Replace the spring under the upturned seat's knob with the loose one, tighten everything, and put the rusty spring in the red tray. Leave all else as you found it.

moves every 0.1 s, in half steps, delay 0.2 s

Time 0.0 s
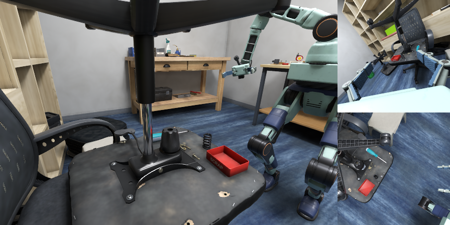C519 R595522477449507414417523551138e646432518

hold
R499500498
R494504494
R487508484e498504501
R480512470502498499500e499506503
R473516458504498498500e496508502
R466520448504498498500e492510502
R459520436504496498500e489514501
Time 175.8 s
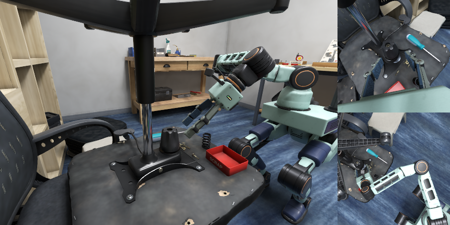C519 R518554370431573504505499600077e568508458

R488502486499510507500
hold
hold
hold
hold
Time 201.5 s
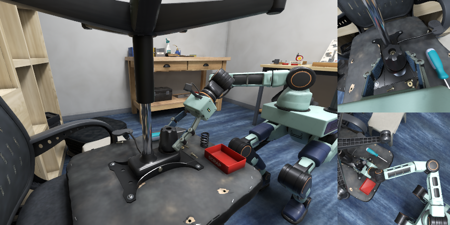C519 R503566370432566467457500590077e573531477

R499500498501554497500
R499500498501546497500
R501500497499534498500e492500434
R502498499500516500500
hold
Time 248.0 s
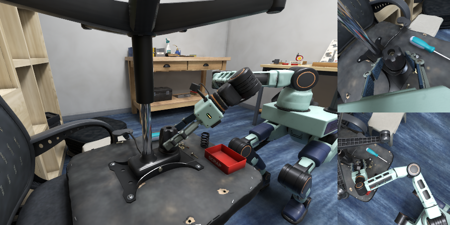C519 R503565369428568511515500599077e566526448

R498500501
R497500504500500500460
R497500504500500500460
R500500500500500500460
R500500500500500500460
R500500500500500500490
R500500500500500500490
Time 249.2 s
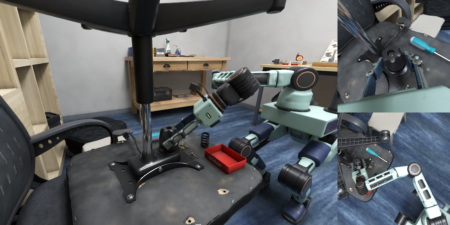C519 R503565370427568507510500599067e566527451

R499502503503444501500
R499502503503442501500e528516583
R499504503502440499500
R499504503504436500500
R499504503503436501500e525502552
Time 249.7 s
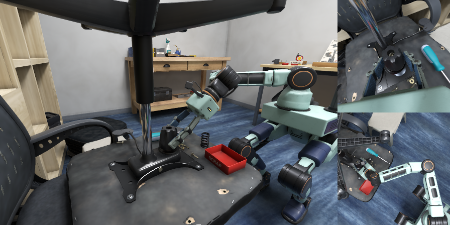C519 R503564370432568472462501593067e572529474

R496504502503436501500e515508528
R495504503503440501500
R495504503503442501500e496518488
R494504501503446501500
R496504500503450501500
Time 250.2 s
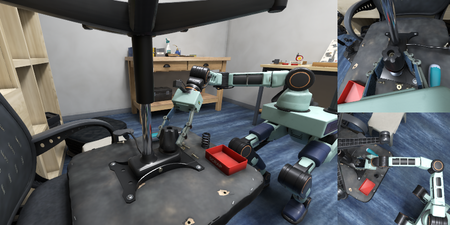C519 R502564371462568437415501553067e578532486

R496504497501456502500
R498502496501464502500
R500502496501478502500
R502502495501492502510
hold
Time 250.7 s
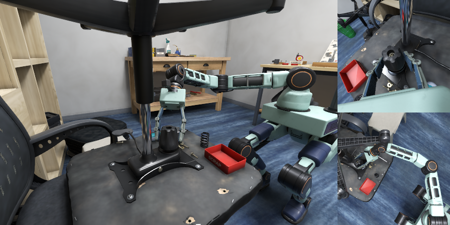C519 R501564371493568427401501511067e573535477

hold
R500502500
R500502500500504500500
R500502500498516501500
R503502501498532501500e519510540
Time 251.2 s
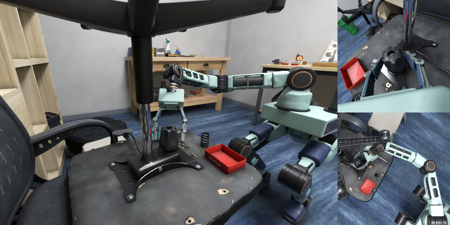C519 R501564371495568427400500507077e573535475

R503500501496544502500
R504502500495550503500
R504500500495554503500e519480540
R506500499496558500500
R505502497496562500500e497482499
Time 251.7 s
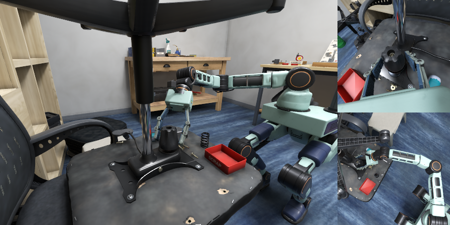C519 R501565371471566431407499538077e578535485

R503500496498566501500
R501500497498566501500e472498447
R499496498500566500500
R499496498499564498500
R498496496501562497500e464492402
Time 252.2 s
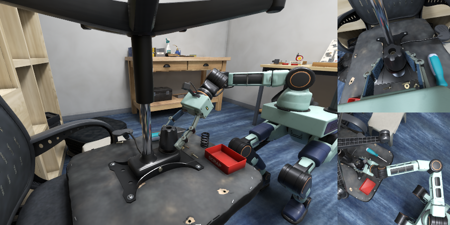C519 R503565370436564457444499583077e576531483

R498500496500560496500
R501500497500556496500
R501498497502548495500
R499500498502538495500
R500500500501522497500
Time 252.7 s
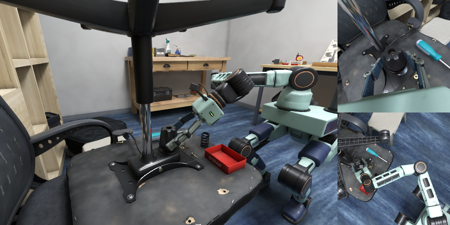C519 R503565369425566497497501600077e567528458

R500500500500508500500
R500500500
hold
hold
R499500503
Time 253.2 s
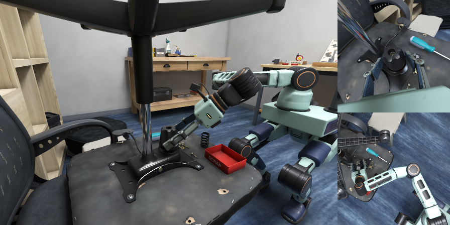C519 R503564369428568512516500599077e566527448

R497500504500500500460
R497500504500500500460
R498500501500500500460
R500500500500500500460
R500500500500500500490
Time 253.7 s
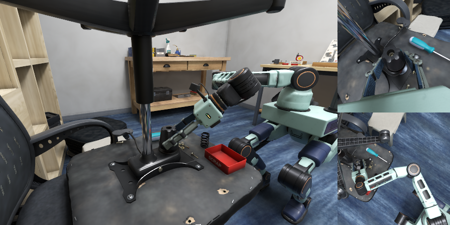C519 R503565369428568511516500599068e566527448

R500500500500500500490
R500500500500496500490
R500500500500484500500
R501500502500468500500
R499500503502456499500e513510579
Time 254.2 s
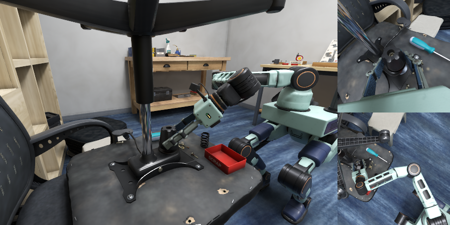C519 R503564370427568510513500599067e566527449

R499502503502450499500
R499502503502444499500
R499502503502442499500
R498504501502438499500e530516574
R498504501502438499500
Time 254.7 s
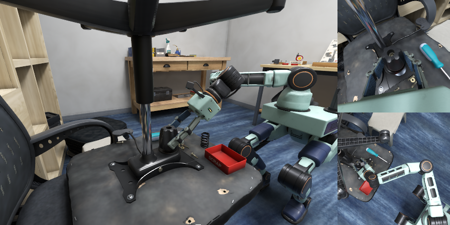C519 R503564370431568476467500595067e570529470

R498504501503436501500e525504552
R496504502503438501500e516504530
R495504503503440501500e507516510
R495504503503442501500
R494504501503446501500
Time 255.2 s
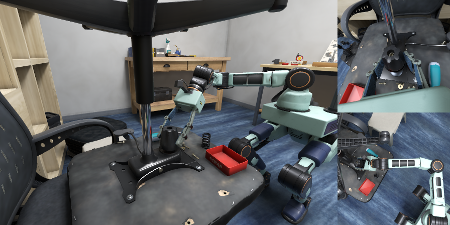C519 R502564370458568440419501558067e578531486

R495504498501450502500
R496504497501456502500
R497504495501462502500
R500502496501478502500
R500502496501494502510
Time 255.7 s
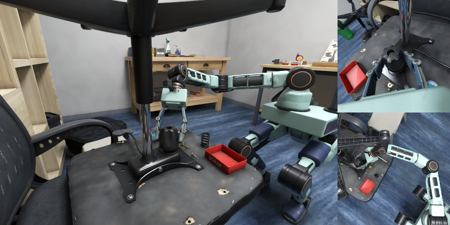C519 R501564371490568427401501514067e575535479

hold
hold
hold
R500502500500502500500
R500502500500516500500e510510519
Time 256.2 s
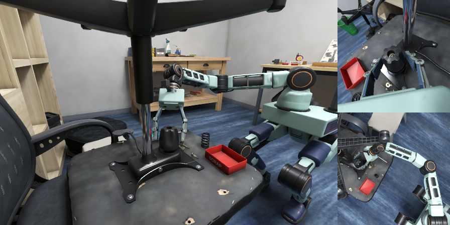C519 R501564371494568427400500508077e573535475

R503502501498532501500
R503502501496544502500
R503502501496550502500
R506500499496554502500e517480536
R506500499497556499500
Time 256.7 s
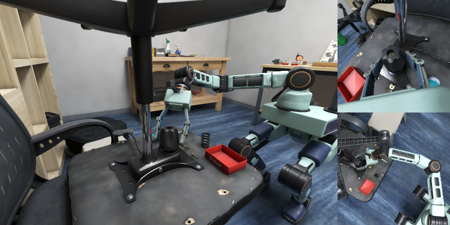C519 R501565371474567430406499534077e576536483

R505500497497562499500e495482496
R502500499498564501500
R502498495498566501500
R500498496500566500500e465492430
R500498496499566498500
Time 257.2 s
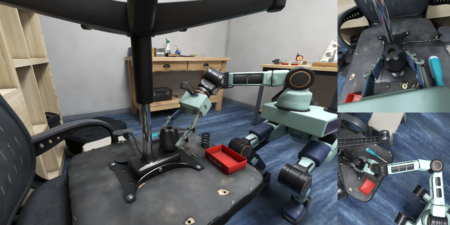C519 R503565370440566454438499579077e577530485

R499498498499564498500
R499498498501558497500
R499500498501554497500e477494401
R499498498501548497500
R501500497500538496500
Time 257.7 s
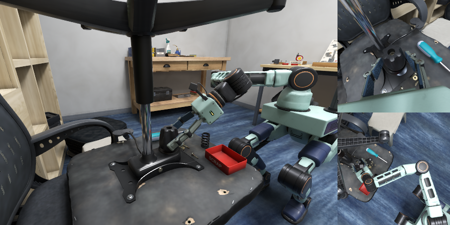C519 R503565369426567494492500600077e568527463

R501498497501522497500
hold
R500502500500502500500
hold
hold
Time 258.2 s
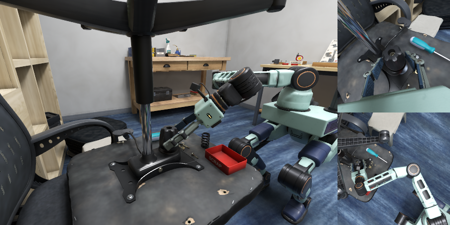C519 R503564369428568511515500599077e566526448

R499500503
R497500504500498500460
R499498503500498500460
R500500500500500500460
R500500500500500500460
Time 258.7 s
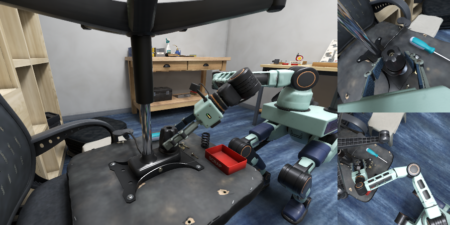C519 R503565369428568511515500599071e566526448

R500500500500500500490
R500500500500500500490
R500500500500498500490
R500500500500484500500
R501500502500468500500
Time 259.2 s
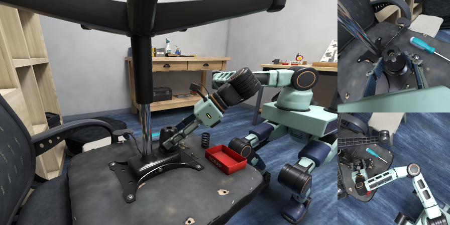C519 R503564369428568511515500599067e566526449

R499500503502458499500
R499500503502452499500e517510584
R499500503502446499500
R499502503502442499500
R499504503503438501500e531510581
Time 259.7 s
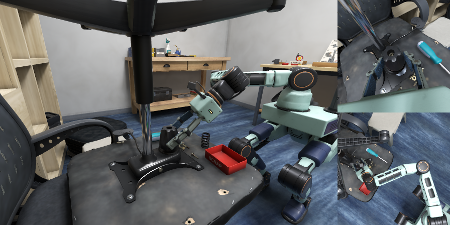C519 R503564370429568485479500598067e568527464

R499504503503436501500
R499504503503436501500e525510548
R496504502503440501500
R495504503503440501500e508514511
R495504503503442501500
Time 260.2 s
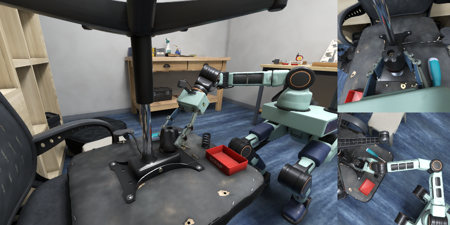C519 R503564370451568446427501568067e577530485

R494504501503446501500
R496504500503450501500e482516462
R496502497501458502500
R498502496501464502500
R500502496501478502500
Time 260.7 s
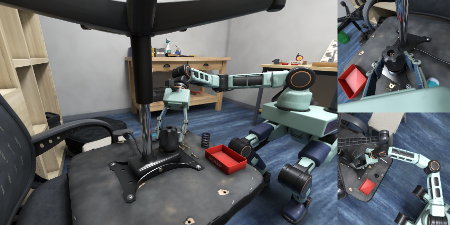C519 R501564371485568428402501522067e576535481

R500502496501492502510
hold
hold
hold
R500502500500504500500
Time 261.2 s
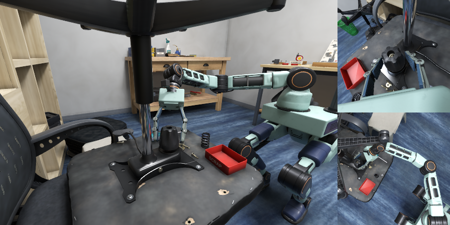C519 R501564370494568427400500508077e573535475

R502502499500516500500
R503502501498532501500
R503500501496544502500e523502549
R504502500496550502500
R504502500496552502500
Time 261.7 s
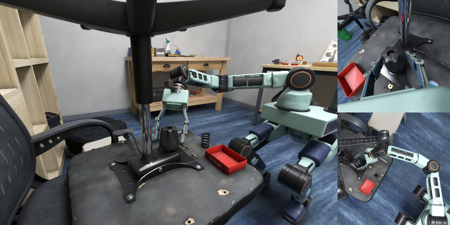C519 R501565371481568429403500526077e575535480

R504500500496558500500e509474522
R505500497496562500500e498482501
R504500498498564501500e485490476
R501498497498564501500
R500496496498566501500e465494430
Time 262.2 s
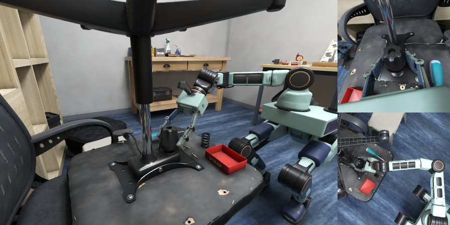C519 R503565370446565447430500571077e578530487

R498498496499564498500
R499498498501562497500
R499498498502560495500e470490400
R500500496502556495500
R501500497500548496500
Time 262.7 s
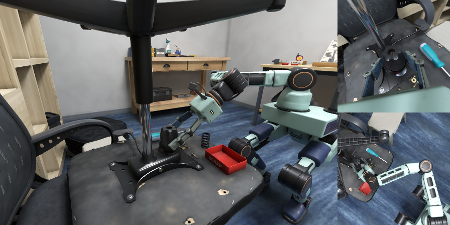C519 R503564369426566486481500598077e570528469

R502500499501538497500
R502500499501522497500
R499500498500506500500
hold
R500502500500500500500
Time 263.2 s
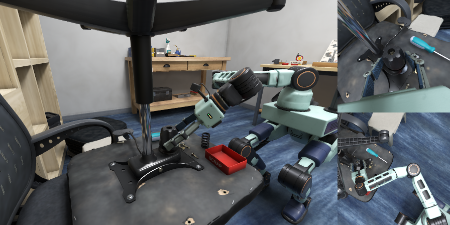C519 R504564369428568511515500599077e566526448

hold
R498500501
R497500504500500500460
R497500504500500500460
R500500500500500500460
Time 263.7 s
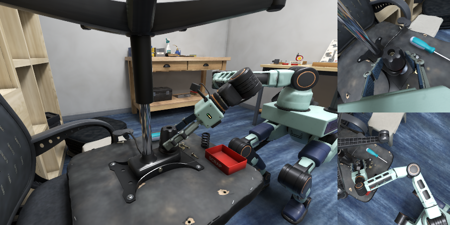C519 R503564369428568511515500599077e566526448

R500500500500500500460
R500500500500500500490
R500500500500500500490
R500500500500498500490
R500500500500484500500
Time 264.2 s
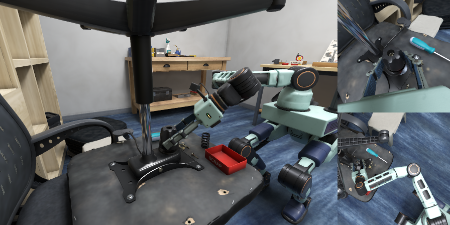C519 R503564369428568511515500599066e566526448

R501500502502468499500
R499500503502458499500e511512573
R499502503502452499500
R499502503502446499500
R499502503502440499500
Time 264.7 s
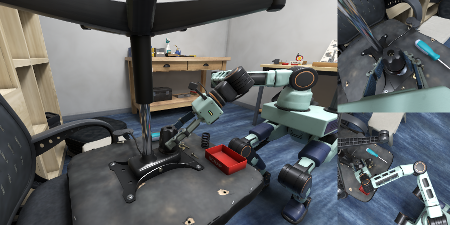C519 R503564370427568493490500600066e567527459

R499504503502440499500e530510579
R499504503503438501500
R496504502503436501500e526506554
R496504502504438500500e516508530
R495504503504440500500
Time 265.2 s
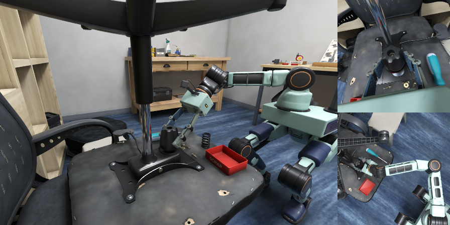C519 R503564370444568453437501577066e575530482

R495504503503442501500e498518492
R494504501503446501500
R496504500501452502500
R496504497501456502500
R498504496501462502500
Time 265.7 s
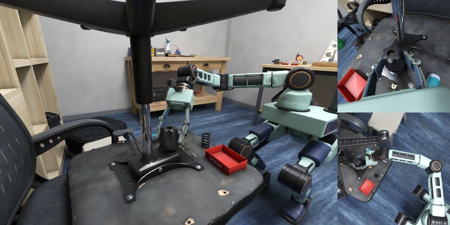C519 R502564371477568431405501532066e577534484

R500502496501478502500
R500502496501494502511
hold
hold
hold
